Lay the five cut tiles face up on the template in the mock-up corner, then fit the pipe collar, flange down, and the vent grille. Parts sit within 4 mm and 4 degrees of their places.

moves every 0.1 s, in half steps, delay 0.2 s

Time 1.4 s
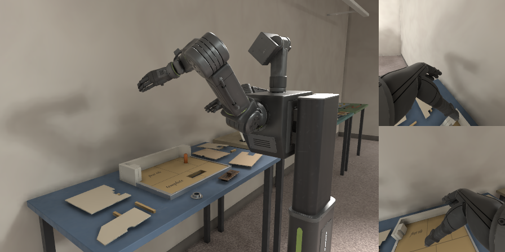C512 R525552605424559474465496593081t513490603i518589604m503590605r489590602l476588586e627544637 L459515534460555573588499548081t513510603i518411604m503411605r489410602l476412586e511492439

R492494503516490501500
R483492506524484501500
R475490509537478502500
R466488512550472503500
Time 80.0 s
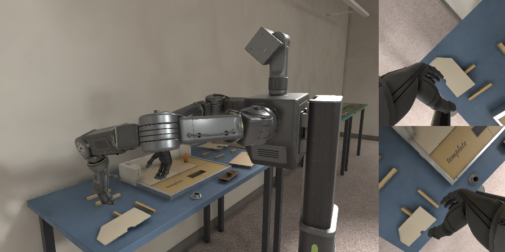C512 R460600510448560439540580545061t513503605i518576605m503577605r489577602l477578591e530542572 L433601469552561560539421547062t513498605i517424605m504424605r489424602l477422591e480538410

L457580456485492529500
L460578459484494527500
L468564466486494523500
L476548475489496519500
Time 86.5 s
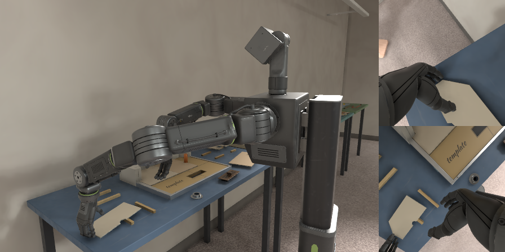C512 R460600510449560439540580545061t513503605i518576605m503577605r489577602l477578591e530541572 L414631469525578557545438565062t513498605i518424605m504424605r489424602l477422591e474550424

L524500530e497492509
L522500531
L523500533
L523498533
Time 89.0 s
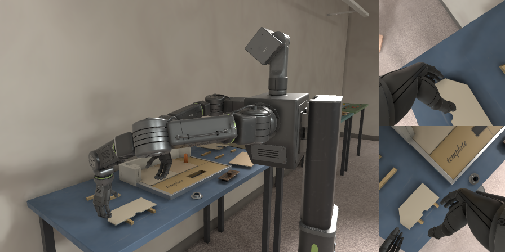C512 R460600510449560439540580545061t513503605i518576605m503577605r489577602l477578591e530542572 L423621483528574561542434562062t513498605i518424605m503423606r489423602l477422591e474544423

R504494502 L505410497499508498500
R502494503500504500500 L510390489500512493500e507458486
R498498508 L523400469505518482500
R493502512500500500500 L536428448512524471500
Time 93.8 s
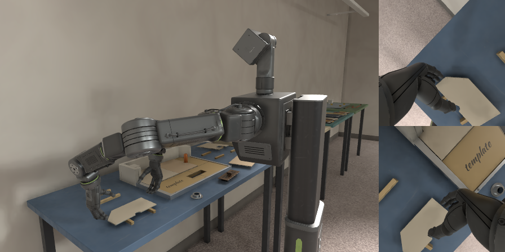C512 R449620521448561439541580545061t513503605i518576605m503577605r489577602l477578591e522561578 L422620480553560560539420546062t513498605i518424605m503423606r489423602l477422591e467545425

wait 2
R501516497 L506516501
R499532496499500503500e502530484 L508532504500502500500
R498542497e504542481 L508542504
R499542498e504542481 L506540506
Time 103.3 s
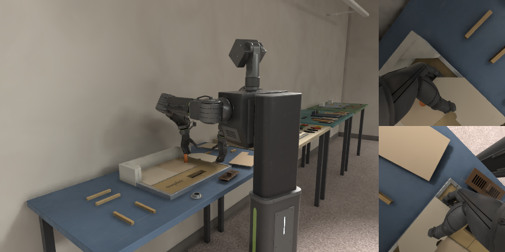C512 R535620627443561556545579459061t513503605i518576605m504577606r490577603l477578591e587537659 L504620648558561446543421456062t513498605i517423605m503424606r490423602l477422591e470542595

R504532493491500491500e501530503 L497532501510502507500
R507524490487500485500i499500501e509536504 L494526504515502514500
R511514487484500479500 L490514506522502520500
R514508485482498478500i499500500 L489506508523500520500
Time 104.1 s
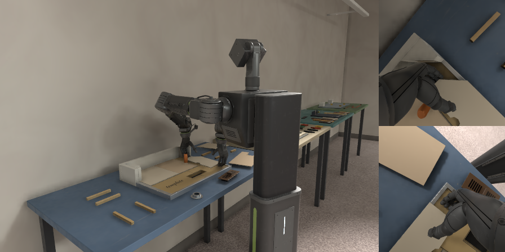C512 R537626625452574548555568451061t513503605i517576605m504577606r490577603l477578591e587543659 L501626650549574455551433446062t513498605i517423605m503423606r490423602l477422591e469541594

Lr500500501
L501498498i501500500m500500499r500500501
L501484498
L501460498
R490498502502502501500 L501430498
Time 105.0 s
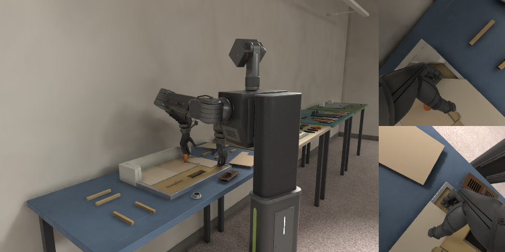C512 R535626625454574548555567450061t513503605i517576605m504577606r490577603l477578591e586543659 L501618651549575456552434445062t513498605i518424605m503424605r490423602l477422591e468535593

R455498536 L442446449
R457498537 L435468441
R457498537 L440482446
R460498532 L458490459
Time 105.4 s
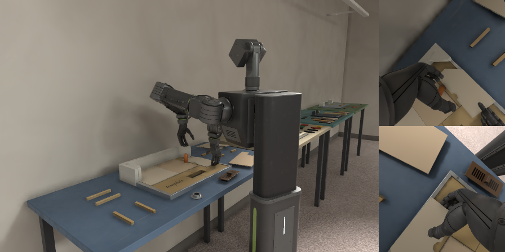C512 R527626630455573551554568450062t513503605i517576605m504577606r490577603l477578591e583543657 L496604646549575456552434445062t513498605i518424605m503424605r490423602l477422591e464527586

R468498524m500499500 L477496475
R477498515
R482498509
R484498501
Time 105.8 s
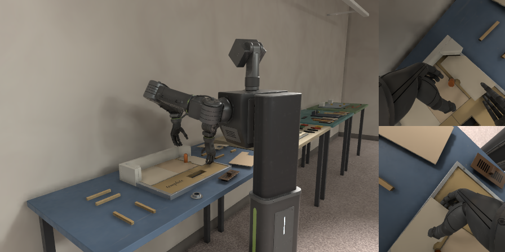C512 R520626635455573551554568450062t513503605i517576605m504577606r490577603l477578591e581544657 L488602639549575456552434445062t513498605i518424605m503424605r490423602l477422591e458525578

R483500498
R484500497m500499499 L503498499
R485500495
R485498495
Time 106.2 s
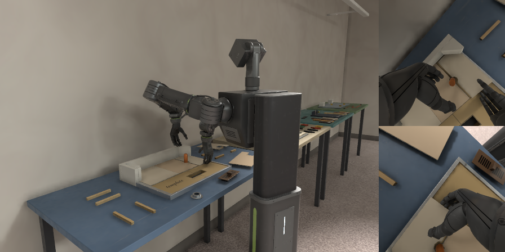C512 R517626637455573551553568450062t513503605i517576605m504577606r490577603l477578591e579545656 L488602639549575455552434445062t513498605i518424605m503424605r490423602l477422591e458525577

R485498495m499499500
R486498493
R486498493
R487500494m499497501
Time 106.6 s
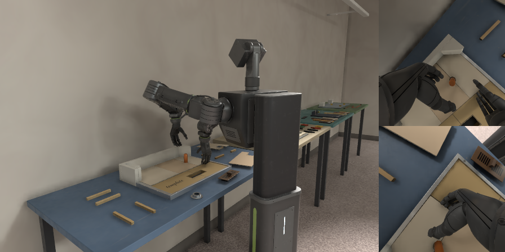C512 R515626636455573551554568450062t513503605i517576605m504578604r490577603l477578591e577545655 L488602639549575455552434445062t513498605i518424605m503424605r490423602l477422591e458525577

R490500497i501500500m499496501
R497500496m499495501
R506496492m499494501
R516486486503500504500e504484504
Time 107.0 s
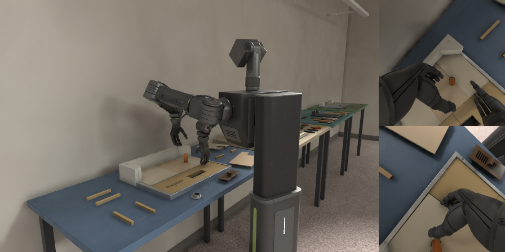C512 R513625635455573551554568450063t513503605i517576605m504580605r490577602l477578591e576545654 L488602639549575455552434445062t513498605i518424605m503424605r490423602l477422591e458525578

R522468482505502507500m499494501e509470504
R525456481507502508500m500497500
R522452482509500509500m500501500
R518460486507500508500m501503500
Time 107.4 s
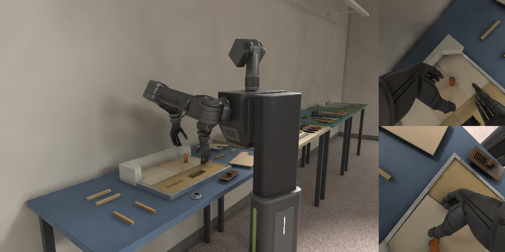C512 R514624633454572552553569451060t513503605i518576605m503574606r490577603l477578591e576543654 L488602639549575455552434445062t513498605i518424605m503424605r490423602l477422591e458525578

R511474492
hold
Rm500501499
hold
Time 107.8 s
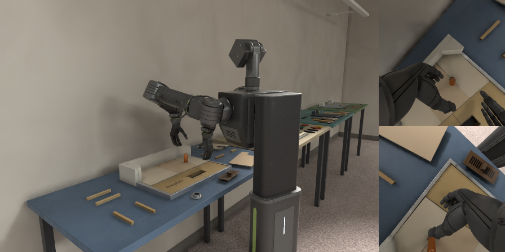C512 R517617631451568555550573454061t513503605i518576605m503576606r490577603l477578591e578538655 L488602639549575455552434445062t513498605i518424605m503424605r490423602l477422591e458525577

hold
hold
hold
R504500497
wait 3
R503472499500498500500 L503498499500498500500
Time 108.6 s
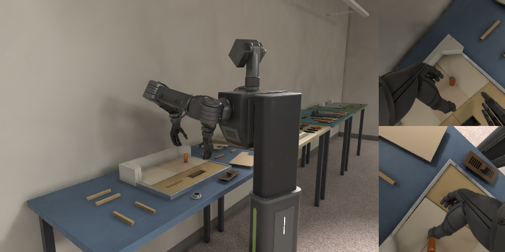C512 R517617631451568555549574454061t513503605i518576605m503577605r490577603l477578591e578538655 L488602639549575455552434445062t513498605i518424605m503424605r490423602l477422591e458525577

R505444503500494500500 L505496503500496500500
R525416517499484502500e554442518 L522494515498486499500
R553408537498474504500e590426525 L545494531496474496500
R587426563498462508500e642434534 L576494553493462492500
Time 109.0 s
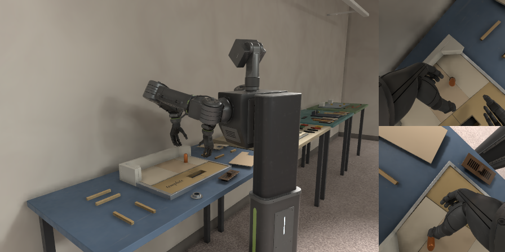C512 R517612631450568554550573455061t513503605i518576605m503577605r490577603l477578591e579536655 L488602639549575456552434446062t513498605i518424605m503424605r490423602l477422591e458525577

R617456584500452509500 L603496571490452488500
R635482598499446511500 L619496581489446486500e569516585
R640494600499444511500 L623496585487446485500
R634498595499446511500 L615496579487448485500
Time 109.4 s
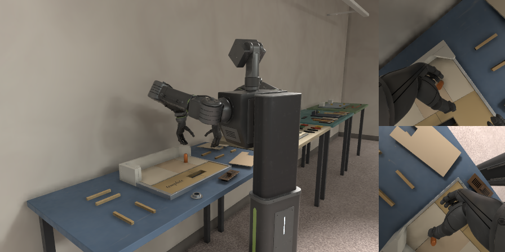C512 R530601641437566541556575465061t513503605i518576605m503577605r490577603l477578591e598526660 L500601648561571464559429461062t513498605i518424605m503424605r490423602l477422591e463526585

R621498584500450509500 L604498569489452486500
R596498567501460507500 L583498554493460488500
R571498551502470505500 L561498539495470491500
R541500529e555508478 L536498522
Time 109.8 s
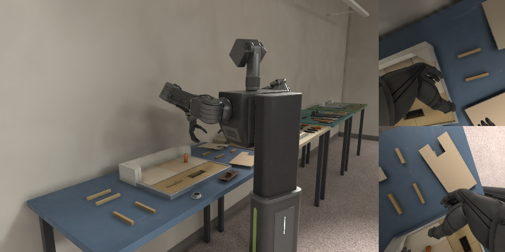C512 R551600655424562520559579482061t513503605i518576605m503577605r490577603l477578591e633528660 L519601662574563479561423483062t513498605i518424605m503424605r490423602l477422591e475529597

hold
R505500503
hold
hold
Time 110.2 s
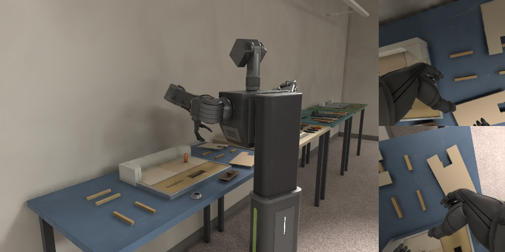C512 R558600660421560513559580488061t513503605i518576605m503577605r490577603l477578591e647531655 L525600666578561485560421491062t513498605i518424605m503424605r490423602l477422591e480531601

hold
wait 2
R495498497
hold
L498500495
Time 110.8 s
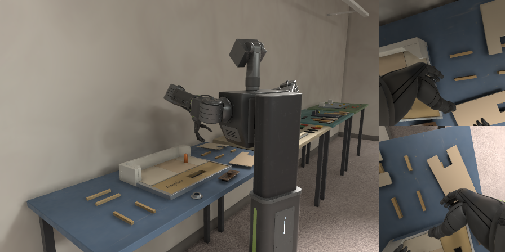C512 R558600660421560513559580488061t513503605i518576605m503577605r490577603l477578591e647531655 L525600666578561485560421490062t513498605i518424605m503424605r490423602l477422591e480531601

hold
hold
L499498497
hold
B499500496
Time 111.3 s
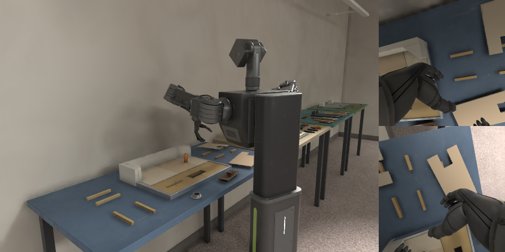C512 R557600660421560513559580488061t513503605i518576605m503577605r490577603l477578591e646531655 L525601666578561485560421490062t513498605i518424605m503424605r490423602l477422591e480531601

B495500484
B490501466
B485501450
B482502439
B480502433
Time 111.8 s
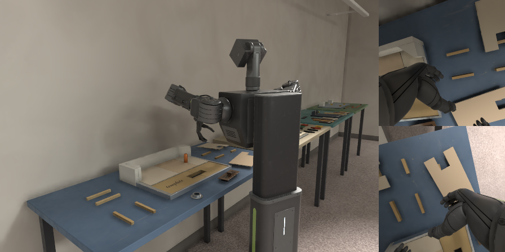C512 R563601660422561516559579485061t513503605i518576605m503577605r490577603l477578591e652531650 L530601667578560482559420488062t513498605i518424605m503424605r490423602l477422591e483531604

B480502432
B482502438
B485502449
B490501463
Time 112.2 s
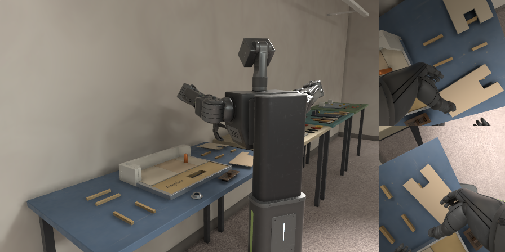C512 R588600652426560531555580475061t513503605i518576605m503577605r490577603l477578591e673531626 L557600665573561468556421477062t513498605i518424605m503424605r490423602l477422591e498531612

B495500481
hold
hold
hold
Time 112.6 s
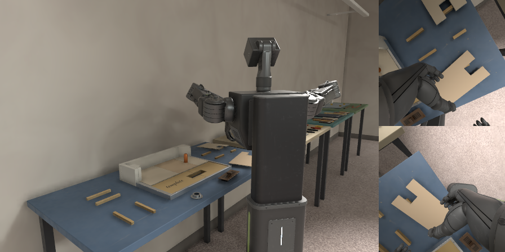C512 R601600645430560539552580469061t513503605i518576605m503577605r490577603l477578591e683531611 L573600662568561460553421470062t513498605i518424605m503424605r490423602l477422591e508531616

hold
hold
hold
hold
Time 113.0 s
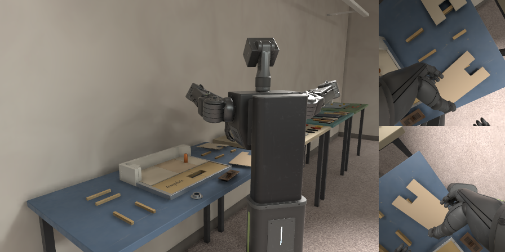C512 R601600646430561539552580469061t513503605i518576605m503577605r490577603l477578591e683531611 L572601662569561460553420471062t513498605i518424605m503424605r490423602l477422591e508531616

hold
R496524498 L496524498
R496550498 L494550497
R494580499500498500500 L492580499500498500500
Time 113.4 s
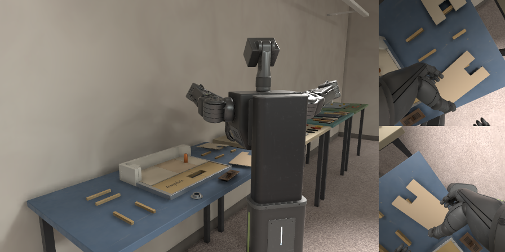C512 R601600646430560539552580469061t513503605i518576605m503577605r490577603l477578591e683531611 L572601662569561460553421471062t513498605i518424605m503424605r490423602l477422591e508531616

R492594501 L490594501
R494590499e483554522 L492588501
R494572499e488552517 L492572499e504558504
R496544496e493534509 L494544497e500542500
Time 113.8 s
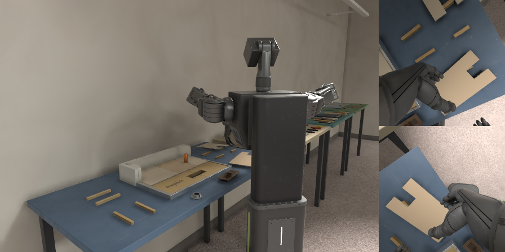C512 R600611646430560538552580469061t513503605i518576605m503577605r490577603l477578591e681535614 L571611662569561460553420471062t513498605i518424605m503424605r490423602l477422591e509537617

R498522496
hold
hold
hold
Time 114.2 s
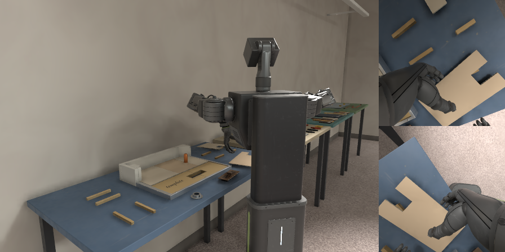C512 R600620646430560538552580469061t513503605i518576605m503577605r490577603l477578591e679541616 L571620663569561460553420471062t513498605i518424605m503424605r490423602l477422591e509545618

hold
R496516500502498500500 L501518494500498498500
R494532501 L505534492
R492542501 L505544492
R494540501 L505542494
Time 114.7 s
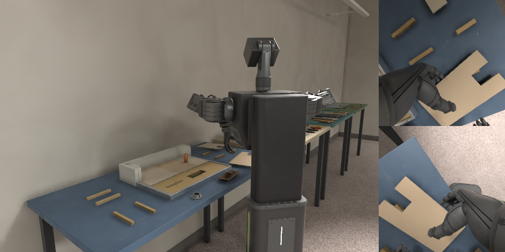C512 R600621646430560538552580469061t513503605i518576605m503577605r490577603l477578591e679542616 L571621663569561460553420471062t513498605i518424605m503424605r490423602l477422591e509545618

R494536499 L503538494
R494530499 L505530494500500500500
R490520503 L509520491
R485510504 L513510489
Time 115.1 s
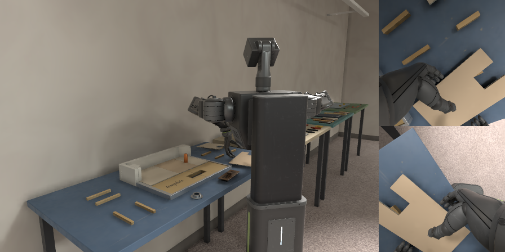C512 R599628647430560538552580470061t513503605i518576605m503577605r490577603l477578591e677546617 L572628662570560461553420472062t513498605i518424605m503424605r490423602l477422591e510550618

R481504508 L516506486m500499501
R479504510i499500500 L518504486i499499500m500498501
R483502508m500502501 L515504490m500497501
R487502507i499501500m500503501 L511504491
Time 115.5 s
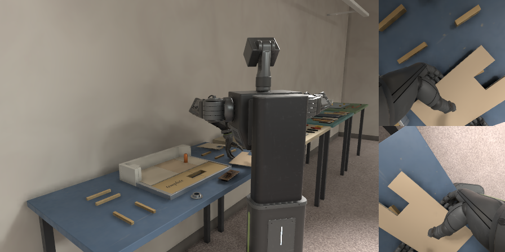C512 R597630648430560538552580470060t513503605i518576605m503575605r490577603l477578591e675547619 L573630661569561461553420471061t513498605i518424605m504426605r490423602l477422591e512551618

hold
R496502502i500501500 Lm500496500
Rm500504500
Li500498500
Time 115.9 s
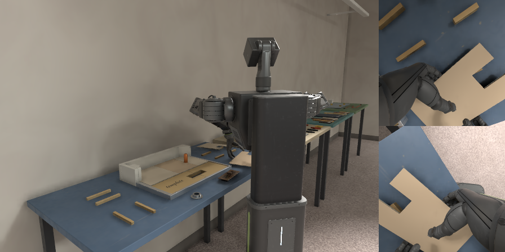C512 R595630649430561538553579470060t513503605i517576605m503575606r490577602l477578591e673547620 L575630660569561461554421471061t513498605i517424605m503425605r490423602l477422591e513551618

R498496500r500500499 L505496494m500495500
R498484500m500504500 L505484494
R498466500i501501500m500504500e504478498 L503468494r500500499
R498450498 L502450496
R496426496m500499500r499498500 L498426496m500501500
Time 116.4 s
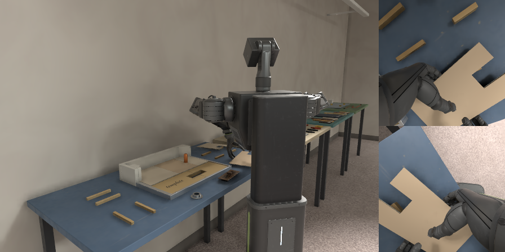C512 R595629649430561538553580470063t513503605i517578605m503578606r490578602l477578591e673547620 L575629660569561461554421472064t513498605i517422605m503422605r490422602l477422591e513551618

R496400496m500498500r499498501 L498400496i501502500m500503500r500502500
R489384491500498500500i500498501 L487384487500498500500e471426493
R474380477500492500500 L473380471500494500500e450414482
R452400458500484500500i500497501 L446400446498486500500i500502500r500502501e419414467
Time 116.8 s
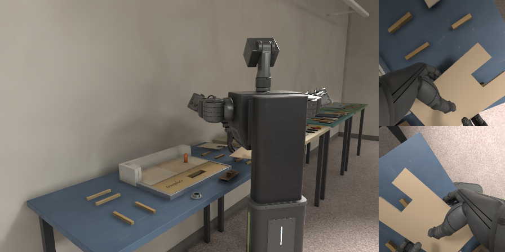C512 R595617649430560538552580470063t513503605i518578605m503578606r489577602l477578591e675541619 L575617660570560461553420472063t513498605i518422605m503422605r490422601l477422591e510544618

R428434438500478500500i500496500 L418436420498478500500i500503500
R410466424500472498500r501499500 L400468400498474498500
R401486416500470500500e420484547 L392486389498470498500
R399492414500468500500 L390492385498470498500
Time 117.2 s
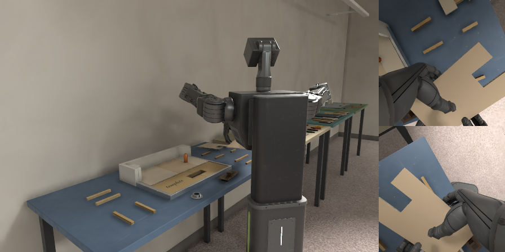C512 R588603642427560532555580475062t513503605i518577606m503577606r489577602l477578591e675534619 L567603652572561467556420476062t513498605i518423605m503423605r490423602l477422591e499530613

R401494414500468500500i499498500 L390494383498470500500i499502501e378478402
R401496414500468500500 L393496381498470500500e376510389
R401496414500468500500 L395496382498470500500e373534373
R401496414500470500500i500499500 L396498384498470500500e381552360
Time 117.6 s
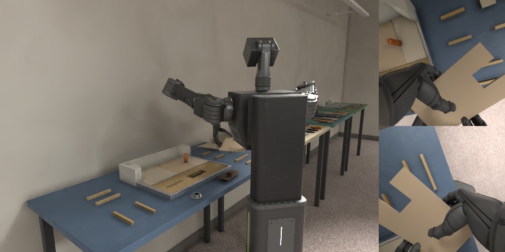C512 R571601629423561519559579484061t513503605i518576605m503577606r490577602l477578591e661531626 L549601635578560480558420486062t513498605i518424605m503423605r490423602l477422591e478523600

R403494417500470502500 L400496388498470500500i500501500e394566347
R414496426500474502500 L413498400500474502500e412566349
R430496440500478502500i500499500 L431498418500480502500
R454498459500484500500 L454500443498486502500
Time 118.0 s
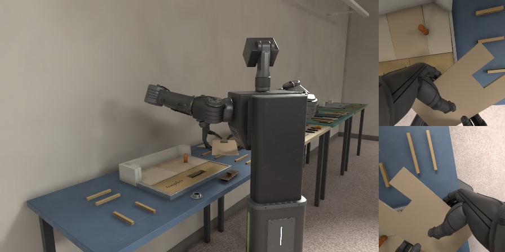C512 R557601617421561508561579493061t513503605i517576605m503577606r490577602l477578591e643530632 L535601620580559491559420495062t513498605i517424606m503423605r489423602l477422591e458530578

R476498477i500499500 L476500467
hold
hold
hold
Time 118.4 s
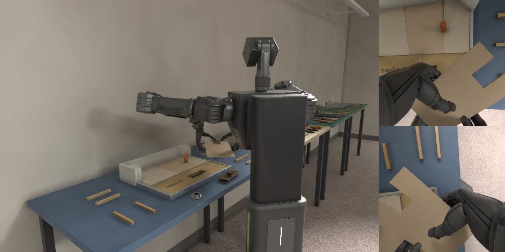C512 R548601609421561500561579500061t513503605i517576605m503577606r490577602l477578591e632531633 L525600609580560499560420501062t513498605i517424606m503423605r489423602l477422591e450537561

hold
Rr500500499 L502498498i500501500
R504498498 L504498500i500501499r500501499 B500500501
R508498501500502500500i500499500 L506498505 B499501502
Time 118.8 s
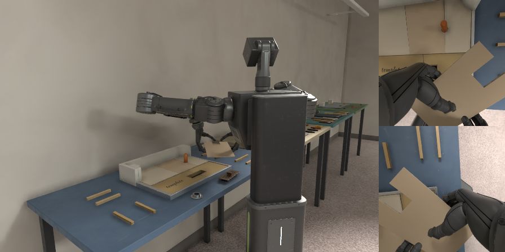C512 R547601609421561499561579500061t513503605i518576605m503577606r490577602l477578591e631531633 L525601609580560499560420501062t513498605i517424606m503423605r490423602l477422591e450537560

R511498505 L509498507500502500500 B498501504
R513498508500504500500i500500501 L513498510 B497502506
R517498510500504500500r499500501 L517498512502504500500 B497503508
R521498513500504500500 L520498517502504500500i501500501r500501501 B496503509
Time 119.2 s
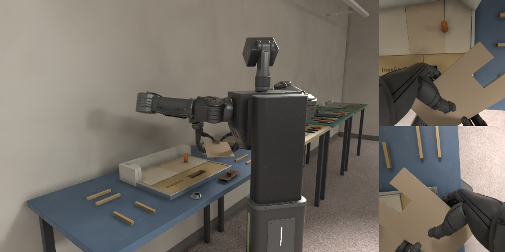C512 R547601609421561499561579500061t513503605i518576605m503577606r490577601l477578591e631531633 L525601609580560499560420502062t513498605i517424605m503423605r489424601l477422591e450537560

R524500517500506500500i500499500 L523498523500506500500 B495503511
R528500520500506500500r500499500 L529498526500506500500r500501501 B494504513
R531498521500508500500 L532498529500508500500 B494505514
R533498523500508500500i500498500r501498500 L534498532500508500500 B494505515
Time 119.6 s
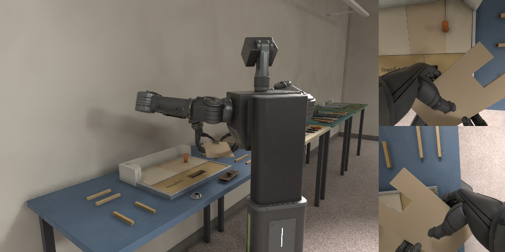C512 R547601608421561499561579500062t513503605i518577606m503577606r489578602l477578591e631531633 L524601608580560499560420502062t513498605i518423605m503423605r489423602l477422591e450536559

R536498526500508500500i500498500 L537500534500508500500i499500500r500501500 B493505517
R539500529500510500500i500498500 L540498540500508500500 B492506518
R543498531500510500500i500498499 L543498541502510500500i499501500e534484568 B491506519
R545498532500510500500e553494490 L546498542502510500500 B491507520
